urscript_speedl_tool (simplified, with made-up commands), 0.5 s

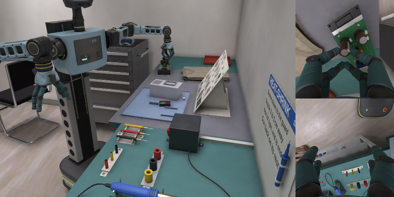R -395 382 819, 0 100 0, 60 0 80, 112, tips 19 -66 131, 19 66 131, -19 66 131, -19 -66 131. L 162 477 1837, 8 99 11, -80 0 60, 16, tips 18 15 129, 19 -17 130, -19 -5 130, -19 4 130. Base. Camera 602, -1 42 91, 100 2 0

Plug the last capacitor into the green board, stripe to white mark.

right: speedl(in_tool([0.000, 0.000, 0.000, 0.00, 0.00, 0.00]), a=5)
right: rq_move(0)
right: set_thumb([0.000, 0.000, 0.000])
right: set_index([0.000, 0.000, 0.000])
right: set_middle([0.000, 0.000, 0.000])
right: set_ring([0.000, 0.000, 0.000])
left: speedl(in_tool([0.000, 0.001, 0.017, 0.07, -0.01, 0.09]), a=5)
left: rq_move(254)
left: set_thumb([0.000, 0.000, 0.000])
left: set_index([0.000, 0.000, 0.000])
left: set_middle([0.000, 0.000, 0.000])
left: set_ring([0.000, 0.000, 0.000])
set_base([0.000, 0.000, 0.000])
